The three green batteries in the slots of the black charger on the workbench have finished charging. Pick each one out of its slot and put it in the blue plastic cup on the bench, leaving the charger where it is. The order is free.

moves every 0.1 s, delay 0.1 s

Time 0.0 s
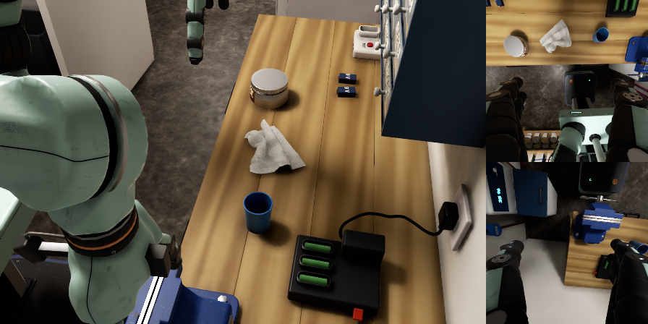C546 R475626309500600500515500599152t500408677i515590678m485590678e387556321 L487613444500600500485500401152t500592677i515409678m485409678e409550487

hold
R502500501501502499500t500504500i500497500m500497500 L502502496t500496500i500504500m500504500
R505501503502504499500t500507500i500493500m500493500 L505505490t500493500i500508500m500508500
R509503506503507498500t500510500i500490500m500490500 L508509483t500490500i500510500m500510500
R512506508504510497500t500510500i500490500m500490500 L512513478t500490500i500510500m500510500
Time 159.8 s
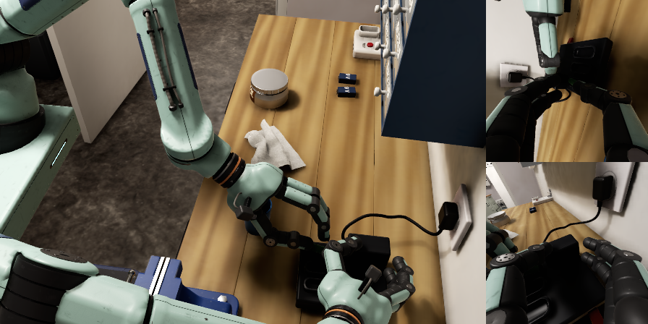C546 R560683366545534582581522446054t500462676i515538678m485538678e445634322 L533680377577557471437577486018t500521676i515480678m485480678e450584459

R498519501t500491502 L510501502t500495499
L510501502t500498501
L509502502t500502502
Lt500506504
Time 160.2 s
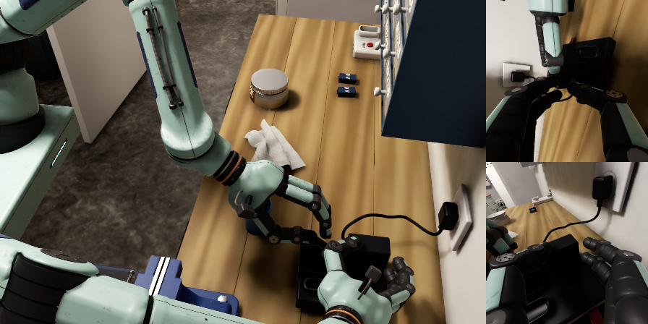C546 R560683366545534582581522446055t500461677i515538678m485538678e445634322 L534679377577556471438577486008t500511672i515480678m485480678e450583459

L507504501t500510505
Lt500512506
R498519502t500491501 Lt500514506
Lt500515506
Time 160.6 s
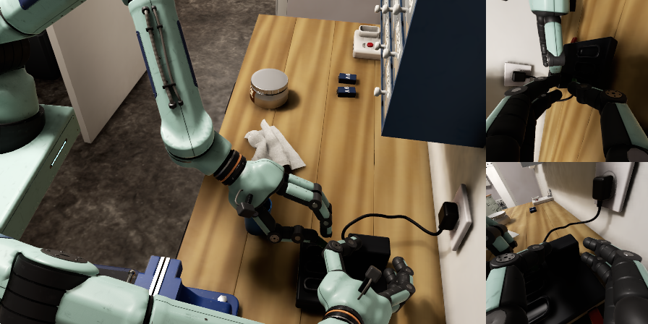C546 R560683366545534582581522446055t500461677i515538678m485538678e445634322 L534678378578556471439578486011t500513674i515480678m485480678e450583459

Lt500515505
hold
hold
R499518502 L506501502t500498500
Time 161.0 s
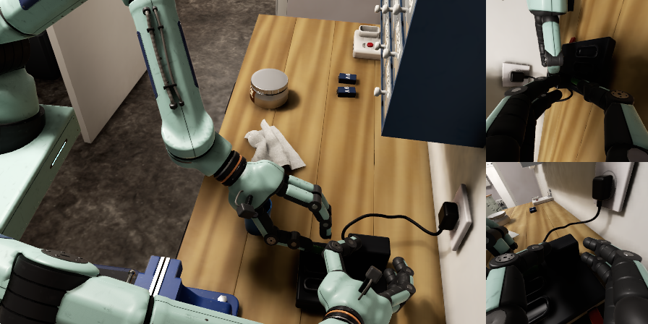C546 R560683366545534582581523446056t500460677i515538678m485538678e445634322 L534679377577557471438577486028t500530679i515480678m485480678e450583459

R500517502 L504500502t500496499
R500516502 L503499502t500494499
R500515502 L502498502t500492498
R500514502t500494501 Lt500491498
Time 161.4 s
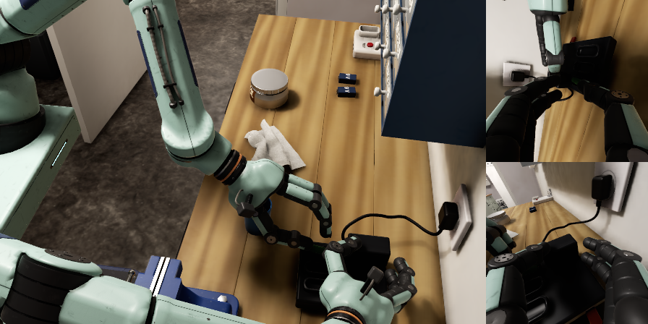C546 R560683366545535583581523447058t500458677i515538678m485538678e445635323 L534678378577557471438577486027t500530679i515480678m485480678e450583459

Rt500495501 Lt500491498
Rt500497501 Lt500496499
Rt500499501 Lt500499499
hold
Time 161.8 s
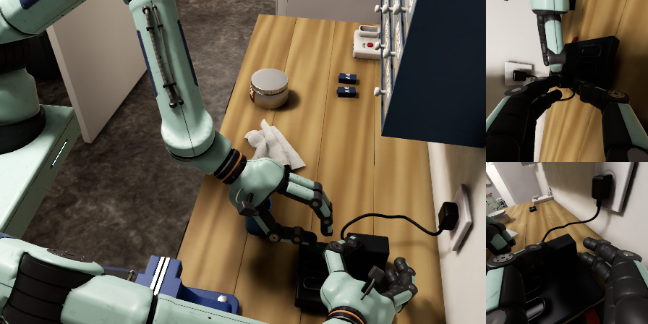C546 R560683366544535583582522447060t500456677i515538678m485538678e445636323 L535678378578556472439578486019t500521677i515480678m485480678e450583459

Rt500500501 L501501501t500501500
Rt500501501
hold
Rt500502500 L501500500
Rt500502500
Rt500503500 L501500500
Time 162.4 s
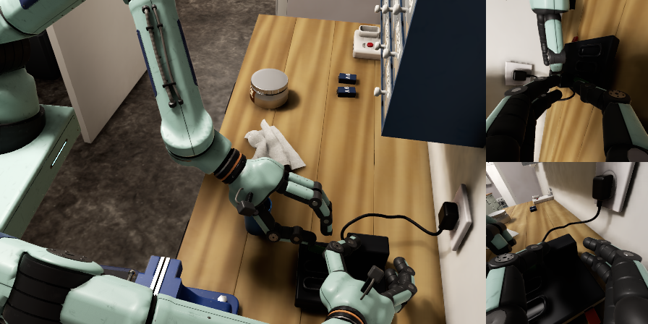C546 R560683366544535583582522447059t500457677i515538678m485538678e445636323 L535678378578556472439578486019t500522677i515480678m485480678e450583460

Rt500503500
Rt500503500
Rt500504499
L501501500499499501500t500499500
R501514501t500504499 L501499500496496501500t500496498i500503499m500502499
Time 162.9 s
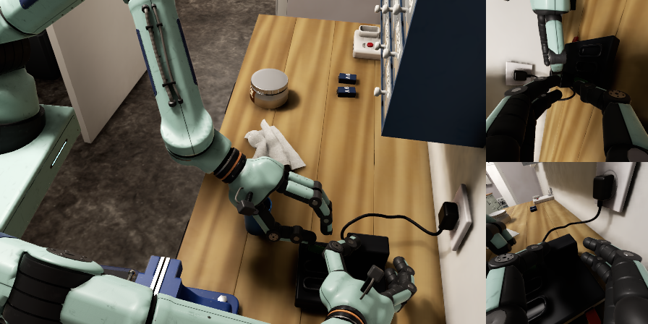C546 R560683366544535583582522447058t500458677i515538678m485538678e445636323 L535677378578556472439578485019t500522677i515480678m485480678e450583460

R502513501t500505500 L500499499493493501500t500498500i500501500m500501500
L499500497490490501500t500498500i500501500
Rt500506500 L499502497488489502500t500495499i500503499m500503499
L499503496487488502500t500501500i500501500m500500501e503506494
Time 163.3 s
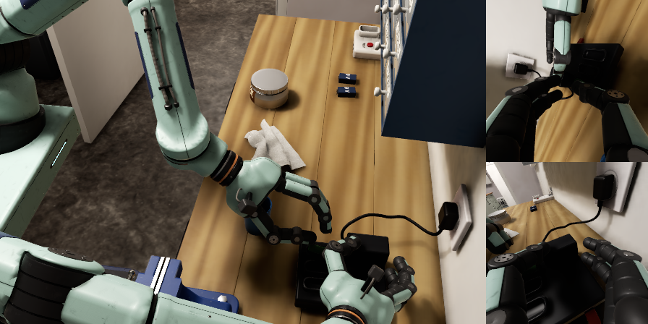C546 R560683366544535583582522447058t500458677i515538678m485538678e446636324 L534677378580554474440574470016t500519676i515481678m485481678e450584459

Rt500507500 L499505497487488501500m500500501
L499506496487489500500t500503501i500499501
Rt500507500 L500507498487489501500
L500507499487489501500
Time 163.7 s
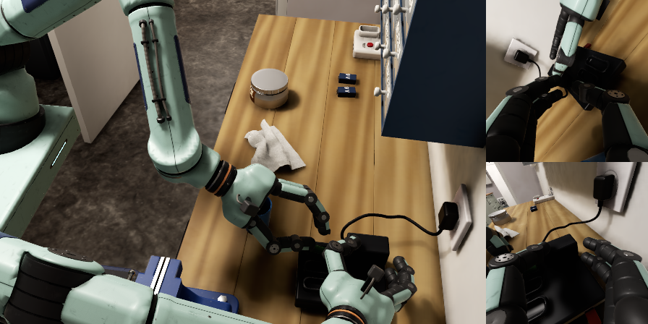C546 R560683366543535583582522447058t500458677i515538678m485538678e446636324 L533678376584550478446565446016t500520676i515482678m485481678e452587457

Rt500508499 L500507498487489500500
R502513500 L500507498487490500500
Rt500508499 L501508499487490500500
Rt500508499 L501507499487490500500
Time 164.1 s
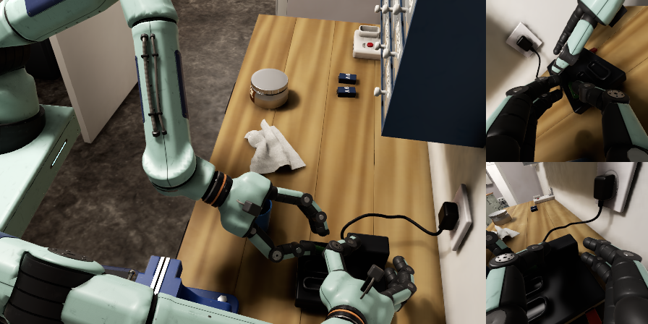C546 R560683366543535583582522448057t500459677i515538678m485538678e446636324 L533681376586547482456552427016t500520677i515481678m485481678e455592456

L500507499488491500500
Rt500508499 L501505500491494500500
Rt500509499 L501504500495496500500
hold
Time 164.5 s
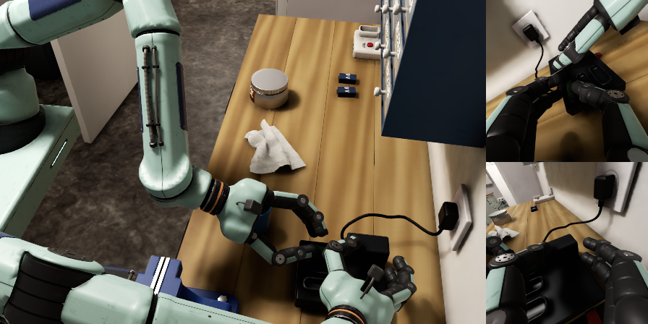C546 R560683366543535583582522448057t500459677i515538678m485538678e446636324 L533683376588544485465540415016t500520677i515481678m485481678e457596454

R503513500 L501501499499500500500
hold
L502501501500500500500
Rt500510498 L502503500
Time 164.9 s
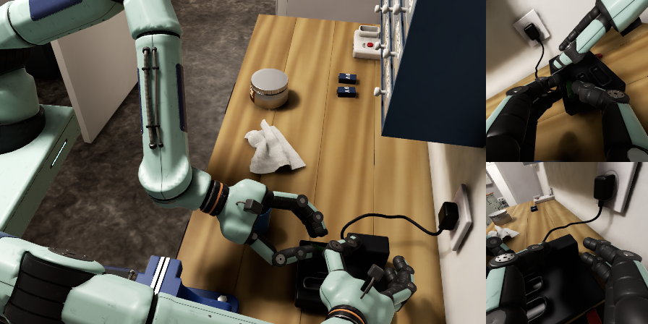C546 R560683366543535583582522448057t500459677i515538678m485538678e446636324 L533683376589544485466539414016t500520677i515481678m485481678e457597454

L502507499
L502509500
L502508500
Rt500510499 L502506499t500497500i500504500m500504500
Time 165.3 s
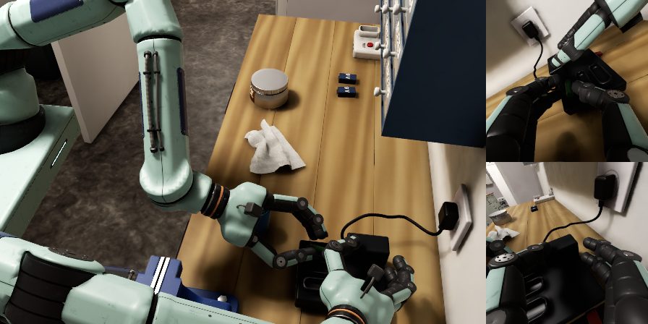C546 R560683366543535583582522448056t500459676i515538678m485538678e446636324 L533685376589544485466539414016t500520677i515481678m485481678e458598453

L501505499t500495500i500505500m500506500
L501504499i500505500m500506500
Lt500496501i500505500m500506500
L502503499t500496500i500505500m500501499
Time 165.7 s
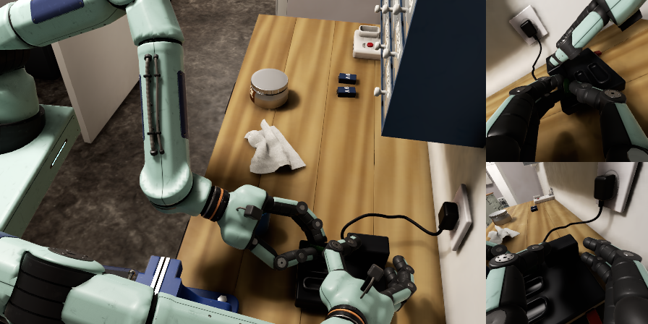C546 R560683366543535583582522448056t500459677i515538678m485538678e446636324 L533686375589544485466539414007t500515676i515486678m485485679e458599453

Lt500501500i500505500
Lt500501500i500506500
Lt500496499i500502499m500508498
L501501500t500491497i500504497m500511497
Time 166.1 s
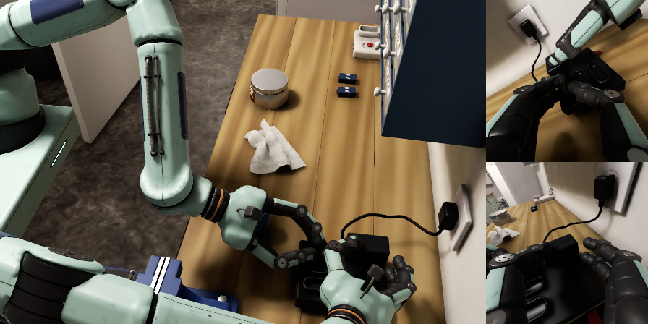C546 R560683366543535583582522448056t500460677i515538678m485538678e446636324 L533686375589544485466539414003t500514676i515492678m485485678e458599453

L501500500t500488495i500505496m500513496
Rt500511499 L502499500
L502498500
L501496500
L501495499t500490496i500502500
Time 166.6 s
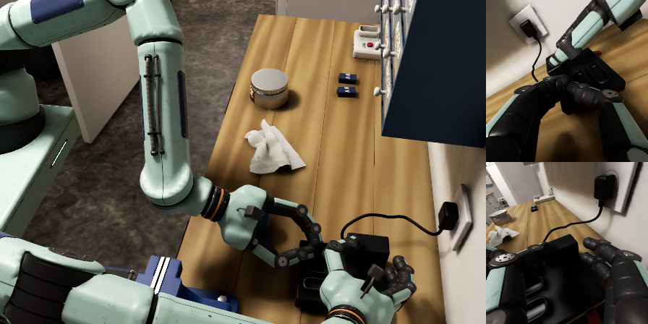C546 R560683366543535583582522448056t500460677i515538678m485538678e446636324 L533686375589544485466539414000t500511676i515496675m485487679e458599453

L501496499
L500498498m500508497
L500499499i500504499
hold
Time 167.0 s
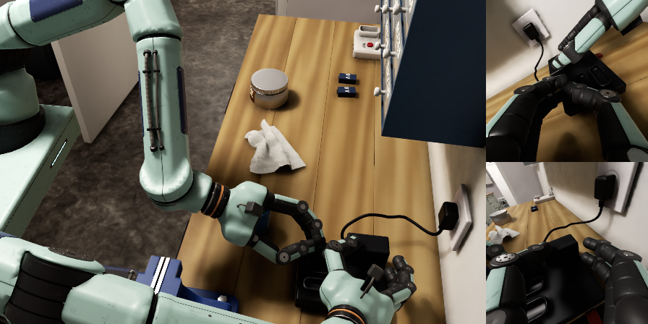C546 R560683366543535583582522448056t500460677i515538678m485538678e446636324 L533684375589544485466539414000t500506674i515494676m485492677e457597453

R503513500 Lt500494497i500505498
hold
Rt500510498
Lt500496498i500503499m500505498
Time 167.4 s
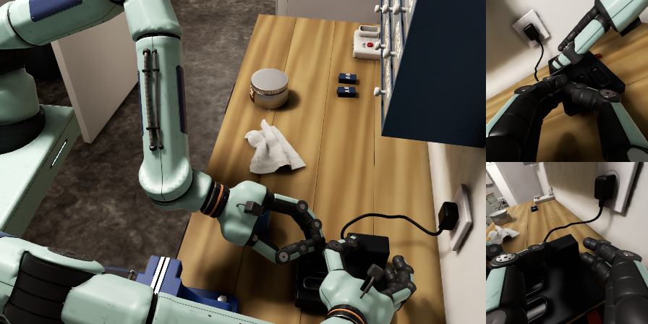C546 R560683366543535583582522448056t500460677i515538678m485538678e446636324 L533683375589544485466539414000t500506674i515495676m485493677e457597453

R501501500500500500500 Lt500502501i500498501m500500501
hold
Lt500502501i500498501
Rt500504499 Li500499501
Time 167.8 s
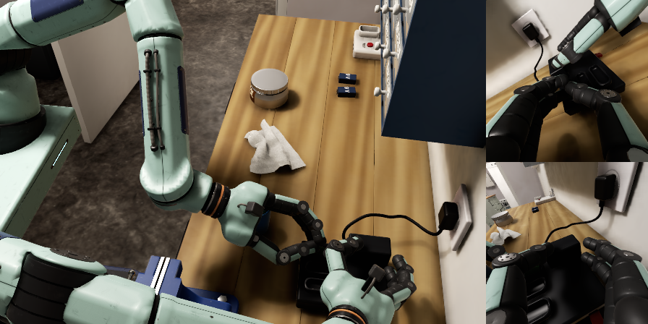C546 R560683367542535584582524448051t500465676i515538678m485538678e446636324 L533683375589544485466539415000t500508675i515494676m485492678e457597453

R502502499t500503499 Lm500501499
Rt500501500 L501500500
R501505498498501499500t500501500 L501499500501500504500t500503500i500497500m500498499
R502508498497501499500t500499500 L501497501502500509500t500509501i500491501m500492500
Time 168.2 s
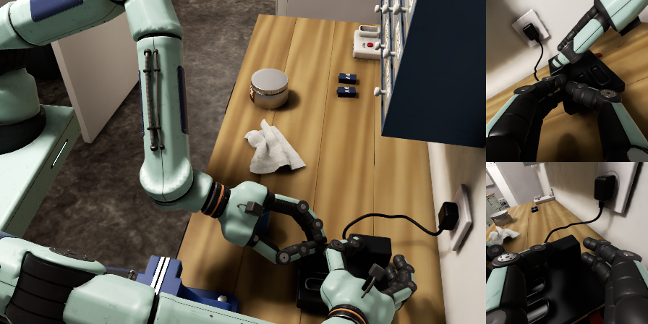C546 R560683366543535583582523448051t500465676i515538678m485538678e446636324 L533683375588544485466539415000t500508675i515493677m485492678e457597453

R502511498497501499500 L502494501503500513500t500513502i500488501m500489501
R502514499497500499500t500499500 L502493500504500516500t500511501i500489501m500490501
R501515499496500499500 L502493499504501518500
R501516499 L503493499503501519500i500497500
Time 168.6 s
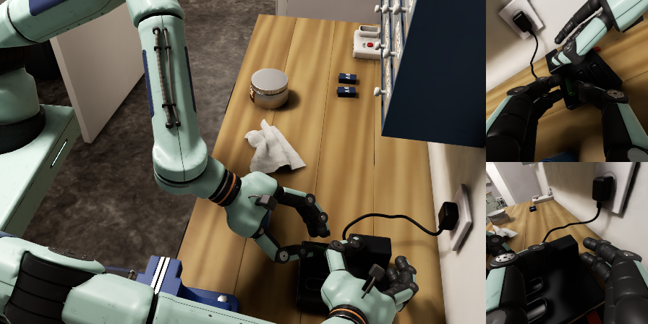C546 R561683366544535582582521447055t500461676i515538678m485538678e446636324 L533681375578561488458536416017t500521677i515481678m485481678e456594457

Rt500501501 L504493500503500519500
L503494499503501519500
L503496499504501519500
R500516500 L504499500504501518500
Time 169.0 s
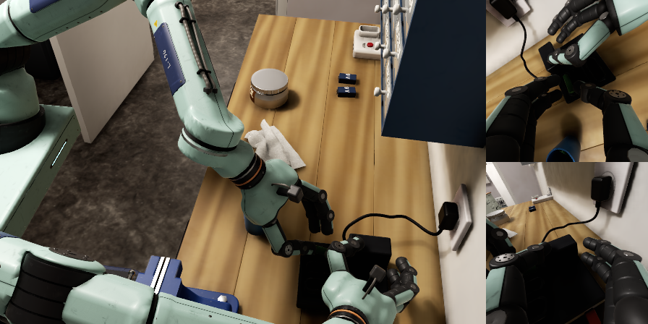C546 R561683366544535582582522447056t500460677i515538678m485538678e446636324 L534678375558581490449527418020t500522677i515479678m485480678e456594458

L503501499503501514500
L502503499502501510500
L502502499501500506500
L502502500500500502500
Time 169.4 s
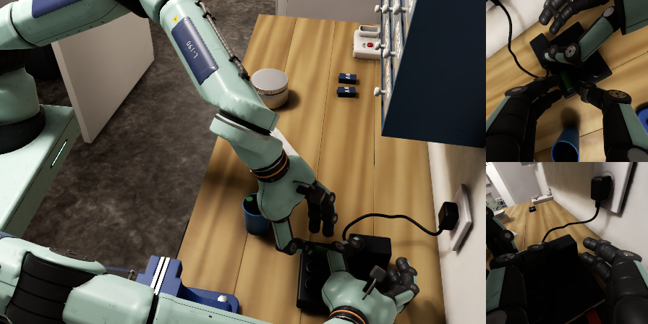C546 R561683365544535582582522447056t500460677i515538678m485538678e446637324 L534679375542590493444520420020t500522677i515479678m485480678e458598454

hold
R500516501
Lm500499500
L501501500t500510504i500490503m500490503
Lt500532507i500472505m500471505
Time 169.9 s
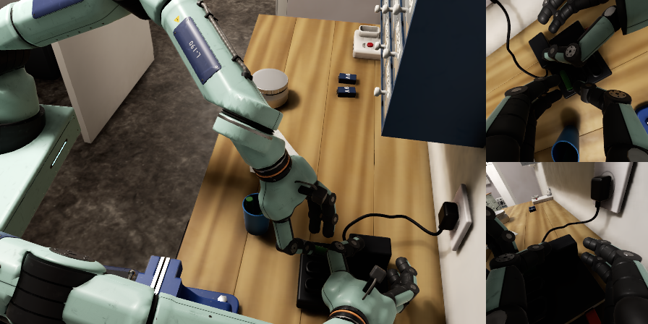C546 R561683366544535582582522447056t500460677i515538678m485538678e446637324 L534679375542591492444519420020t500522677i515479678m485480678e458599454

Rt500503500 Lt500553504i500448504m500448504
Lt500558497i500447499m500447499
Lt500538494i500461495m500461495
Lt500519495i500476494m500476494
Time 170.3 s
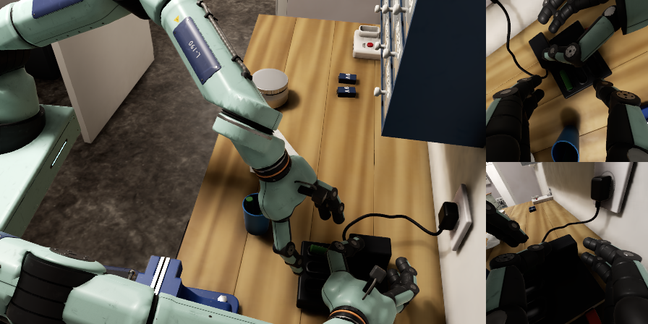C546 R561683366544535582582522447056t500460677i515538678m485538678e446637324 L534679375542590492444519420115t500571683i515434684m485434684e458599454

Lt500509496
Lt500506498
Lt500500499i500501499m500500499
Lt500495500i500506500m500505500
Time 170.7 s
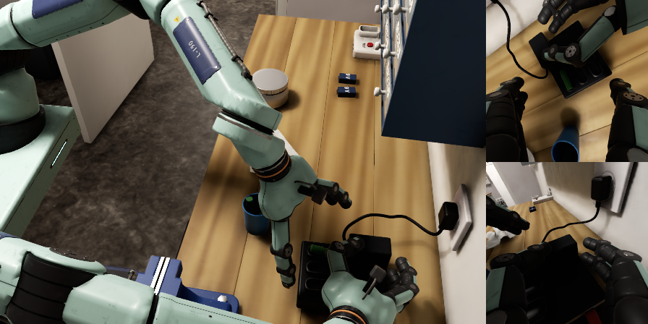C546 R561683366544535582582522447056t500460677i515538678m485538678e446637324 L534679375542590492444519420152t500592677i515411678m485410678e458599454

Lt500491500i500509500m500509500
Lt500490500i500510500m500510500
Lt500489500i500510500m500510500
Lt500491500i500510500m500510500
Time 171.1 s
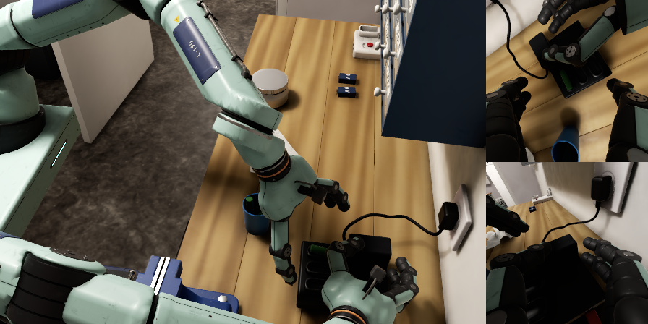C546 R561683366544535582582522447056t500460677i515538678m485538678e446637324 L534679375542590492444519420141t500584677i515420678m485419679e458599454

Rt500502500 Lt500493500i500510500m500510500
Lt500494500i500511500m500510500
Lt500494500i500511500m500510500
Lt500493500i500511500m500511500
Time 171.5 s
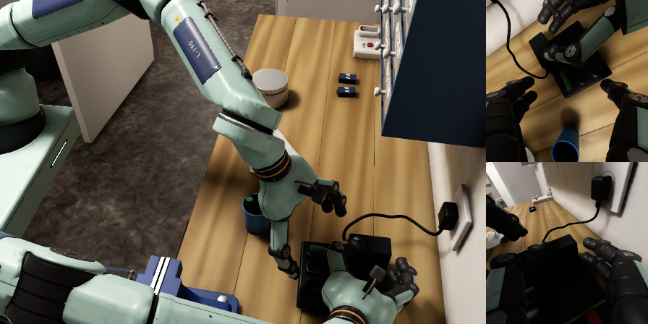C546 R561683366544535582582522447056t500460677i515538678m485538678e446637324 L534679375542590492444519420119t500573677i515432678m485432679e458599454

Lt500493500i500511500m500511500
Lt500492500i500511500m500511500
Lt500492499i500511499m500511499
Lt500491499i500512494m500511497
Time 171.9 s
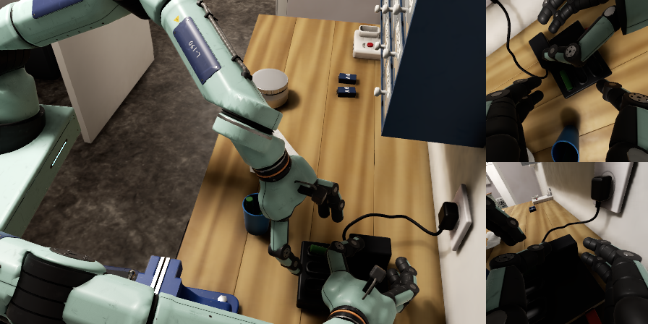C546 R561683366544535582582522447056t500460677i515538678m485538678e446637324 L534679375542590492444519420097t500565677i515446678m485444678e458599454

Lt500491500i500512489m500511492
Lt500491500i500511485m500511487
Lt500491499i500510487m500511485
Lt500490494i500510492m500510489
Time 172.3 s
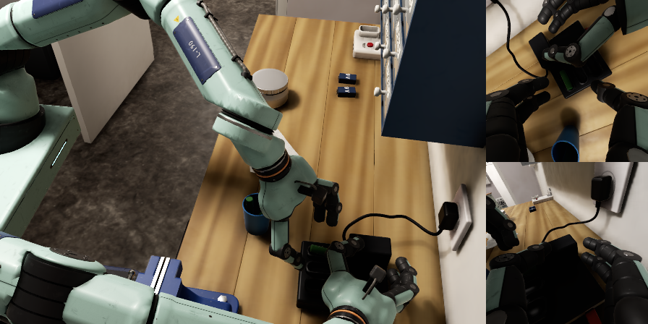C546 R561683366544535582582522447056t500460677i515538678m485538678e446637324 L534679375542590492444519420071t500554677i515462668m485459671e458599454

Lt500489489i500510497m500510495
Lt500489485i500510499m500510498
Lt500490488m500511500
Lt500490492i500505500m500505500
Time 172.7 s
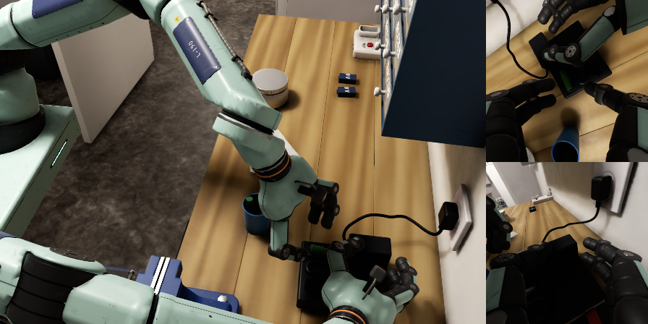C546 R561683366544535582582522447056t500460677i515538678m485538678e446637324 L534679375542590492444519420045t500540666i515473660m485472660e458599454

Lt500492497i500505500m500505500
Lt500493499m500503500
Lt500495500
Lt500494500i500501500
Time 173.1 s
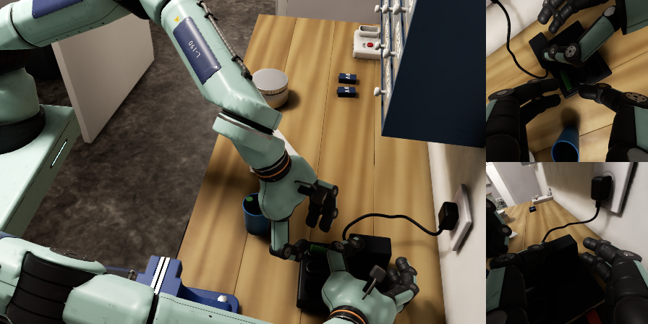C546 R561683366544535582582522447056t500460677i515538678m485538678e446637324 L534679375542590492444519420027t500529658i515480660m485479660e458599454

Lt500495500
Lt500495500
Lt500499500i500501500m500502500
Lt500498499i500503499m500503499
